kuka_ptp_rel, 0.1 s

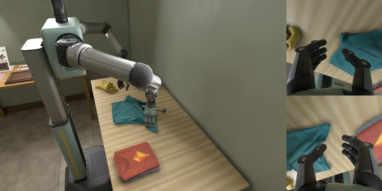R joints 85 49 -121 103 -55 -10 -99, 458 -280 123, 1 2 -100, -48 -88 -2, 41, tips 0 -30 145, 23 29 146, 0 29 147, -23 29 147. L joints 81 44 -121 110 -55 -18 -89, 408 219 108, 1 -3 -100, 48 -87 3, 41, tips 0 30 145, 23 -29 146, 0 -29 147, -23 -29 146. Torso joints 916. Base. Camera 134 -1022 897, 28 77 -57, 94 -34 0

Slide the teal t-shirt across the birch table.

R: PTP_REL {A1 -0.22, A2 0.30, A3 0.32, A4 2.87, A5 -0.67, A6 -1.95, A7 3.49}
R: GRIP(42.0)
L: PTP_REL {A1 0.32, A2 0.45, A3 0.00, A4 2.05, A5 -1.39, A6 -0.96, A7 2.52}
L: GRIP(42.0)
